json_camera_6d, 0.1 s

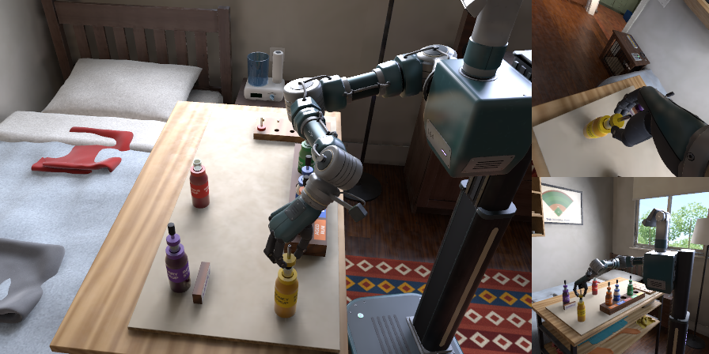R 50 170 964, -2 78 63, -90 26 -35, 23, tips 14 28 124, 23 65 125, 7 66 125, -10 43 56, -22 42 51. Base. Camera 934, 2 -78 -63
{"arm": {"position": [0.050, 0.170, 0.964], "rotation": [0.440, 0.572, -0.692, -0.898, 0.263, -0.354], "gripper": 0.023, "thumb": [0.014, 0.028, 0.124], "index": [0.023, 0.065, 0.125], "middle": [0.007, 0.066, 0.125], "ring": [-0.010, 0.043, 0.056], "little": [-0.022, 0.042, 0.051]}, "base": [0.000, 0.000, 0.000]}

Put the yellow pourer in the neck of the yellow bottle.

{"arm": {"position": [0.050, 0.176, 0.970], "rotation": [0.441, 0.571, -0.692, -0.897, 0.263, -0.355], "gripper": 0.008, "thumb": [0.016, 0.040, 0.120], "index": [0.022, 0.058, 0.123], "middle": [0.007, 0.061, 0.123], "ring": [-0.011, 0.042, 0.056], "little": [-0.022, 0.042, 0.050]}, "base": [0.000, 0.000, 0.000]}
